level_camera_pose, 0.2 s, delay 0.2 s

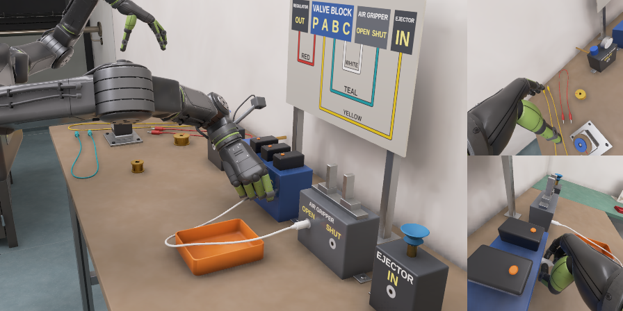R 70 463 954, 36 92 13, 34 0 -94, 2, tips 17 35 106, 18 58 108, 6 45 63, -10 43 56, -22 41 51. L -268 222 1487, 0 100 0, -97 0 -26, 96, tips 15 12 123, 21 -106 124, 4 -106 125, -13 -107 122, -28 -104 102. Base. Camera 508, 0 36 93, 100 0 0
R517616488536592513534500406002t500500500i500500500m500500500r500500500l500500500 L433555622500600500403500474096t500500500i500500500m500500500r500500500l500500500 B500500500

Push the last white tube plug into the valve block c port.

R516613488536592513534500406016t500491502i499511499m500499506r500498503l501499503
